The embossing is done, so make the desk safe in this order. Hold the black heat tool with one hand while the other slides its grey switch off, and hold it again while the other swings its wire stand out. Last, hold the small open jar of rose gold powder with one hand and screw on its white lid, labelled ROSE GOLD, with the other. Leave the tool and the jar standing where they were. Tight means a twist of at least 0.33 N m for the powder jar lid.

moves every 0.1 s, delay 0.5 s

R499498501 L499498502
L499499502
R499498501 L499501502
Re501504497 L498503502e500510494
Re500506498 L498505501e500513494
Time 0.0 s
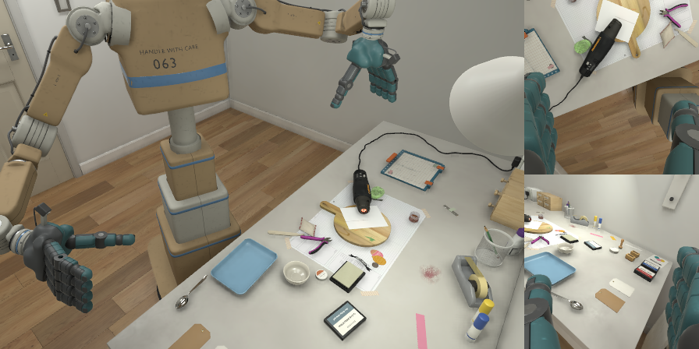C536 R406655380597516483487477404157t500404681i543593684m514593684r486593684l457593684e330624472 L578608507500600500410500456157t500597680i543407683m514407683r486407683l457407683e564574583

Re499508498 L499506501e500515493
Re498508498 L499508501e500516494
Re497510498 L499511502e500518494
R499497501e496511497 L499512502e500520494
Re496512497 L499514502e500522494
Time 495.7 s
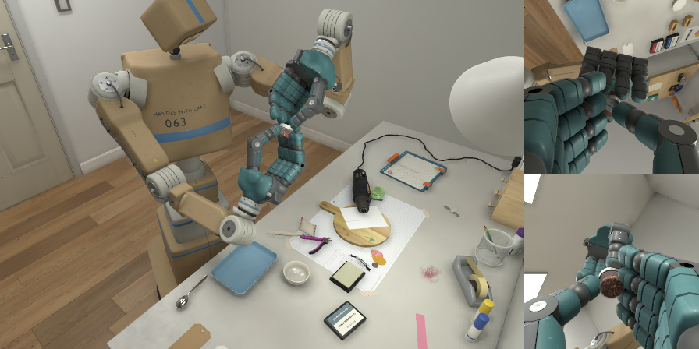C536 R510609442543428554580558515020t500473679i543519684m514519684r486519684l457519684e422662464 L517598448458572445560477423006t500515677i543483682m514483682r486483682l457483682e558620525

hold
hold
hold
L496501499497505497500
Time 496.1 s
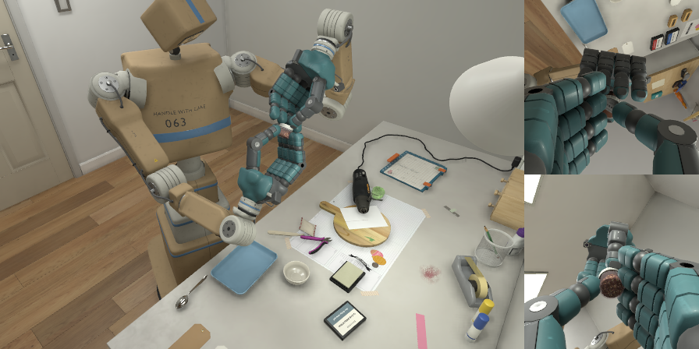C536 R510609442542428554580558515020t500473679i543519684m514519684r486519684l457519684e422662464 L517598448458572445553471420006t500514677i543483682m514483682r486483682l457483682e558620525

L496501499495508494500
L495501499496506495500
L495501499
hold
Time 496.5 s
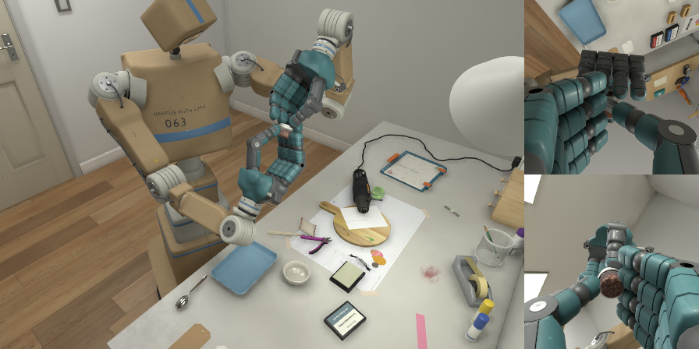C536 R510609442542427554580558515020t500473679i543519684m514519684r486519684l457519684e422662464 L517598448458572446551470420006t500514676i543483682m514483682r486483682l457483682e558620524

hold
hold
L495501499500501500500
Lt500487494i500506498m500506498r500505498l500505498
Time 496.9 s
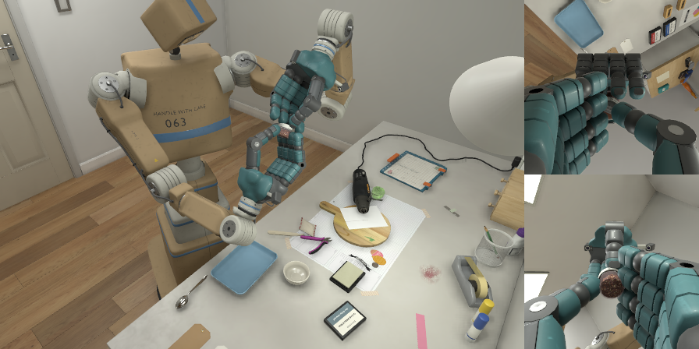C536 R510608442542427554580558516020t500473679i543519684m514519684r486519684l457518684e422662464 L517598448458572445543463418004t500513676i543484682m514484682r486484682l457484682e558620525

Lt500500499i500498500m500498500r500498500l500498500
L496500500t500515503i500489501m500489501r500489501l500489501
L497499501t500520505i500486502m500487502r500487502l500486502
L498498502t500522505m500485502r500485502
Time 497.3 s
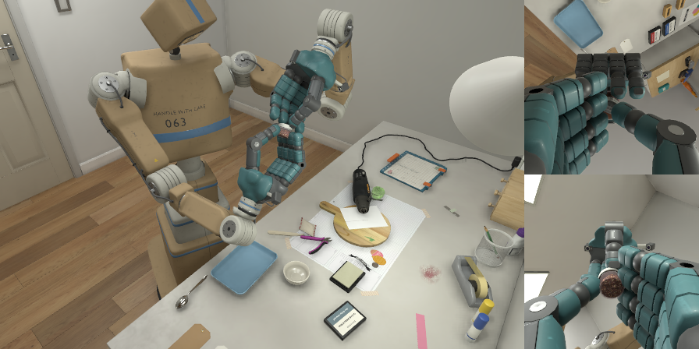C536 R510608442542427554580558516020t500473679i543519684m514519684r486519684l457519684e422662464 L517598448458572445543463418004t500513676i543484682m514484682r486484682l457484682e558620525

L498497502t500518503i500493501m500492501r500489501l500493501
Rt500524492i500488496m500488496r500488496l500488496 L499495503t500508501m500497500r500492501
Rt500519494i500490497m500490497r500490497l500490497 L500494503501499501500t500502500r500498500
Rt500518495l500491497 L500495503502497502500t500499500r500501500
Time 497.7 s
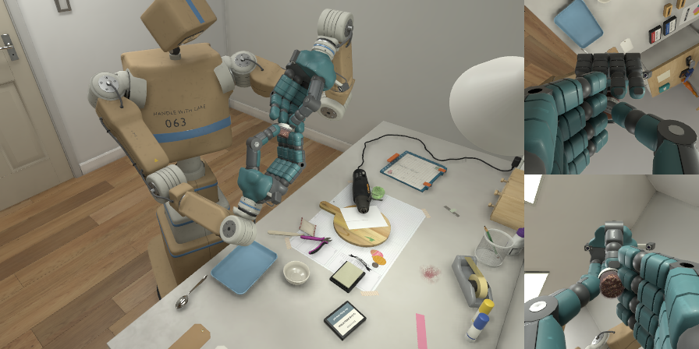C536 R510608442542427555580558516020t500473679i543519684m514519684r486519684l457519684e422662464 L517598448458572445542463418007t500515676i543482682m514482682r486482682l457482682e558620525

Rt500518494 L500496503502495503500
L499497502503493505500
L499497502505491507500t500499500
L498498501506490507500
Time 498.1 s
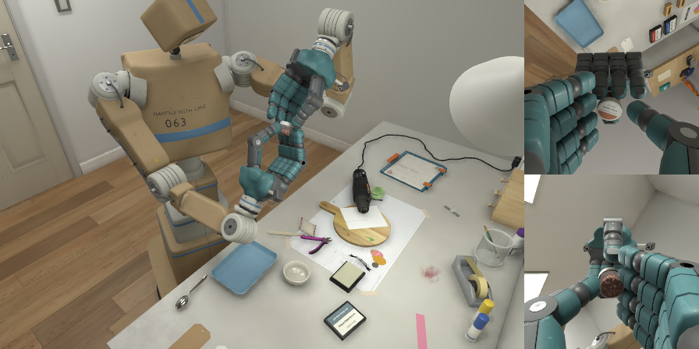C536 R510607443542428555580558516020t500473679i543519684m514519684r486519684l457519684e422662465 L517598448457572446542463417040t500535681i543469684m514469684r486469684l457469684e558620525

L498498501506491507500
L498498501505493506500
L499498501503495503500
L498498501501497501500
